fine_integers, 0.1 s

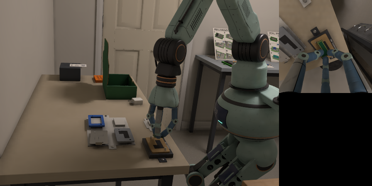R 381 368 60, 3 9 -100, -63 77 5, 12, tips 0 -14 147, 11 7 147, -13 8 147. Camera 519 1129 439, -8 -95 -32, -100 6 8
38059,36849,5960,-10360,29027,1133,1220,0,-1401,14668,1134,679,14656,-1280,794,14666

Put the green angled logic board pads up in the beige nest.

37994,38605,5075,-10325,28910,1332,7,0,-1049,14575,731,422,14456,-787,501,14505
